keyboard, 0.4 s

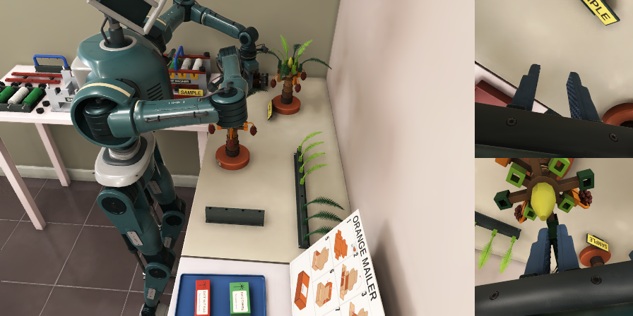R 17 736 1114, 19 97 17, -66 0 75, 10. L 45 812 1392, 0 100 1, 39 1 -92, 35. Base. Camera 1823, 0 66 75, 100 0 0

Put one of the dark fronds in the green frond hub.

R> f9 s1 x10
